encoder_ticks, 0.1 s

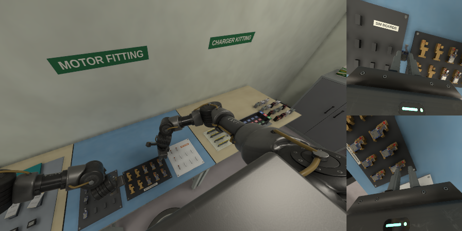R joints 63 22 -99 86 -57 -20 70, 478 -113 49, 4 19 -98, 98 -22 0, 22. L joints 68 22 -119 105 -54 -46 -13, 432 165 48, 31 0 -95, 0 -100 0, 18. Torso joints 904. Base. Camera 124 -36 796, 63 -31 -71, -44 -90 0
2762,2298,926,3027,1395,1818,2841,22,2824,2302,699,3247,1434,1520,1903,18,904,0,0,2048

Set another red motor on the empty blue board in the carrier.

2742,2379,955,3051,1417,1786,2941,22,2801,2217,712,3237,1351,1498,2015,16,905,0,0,2048
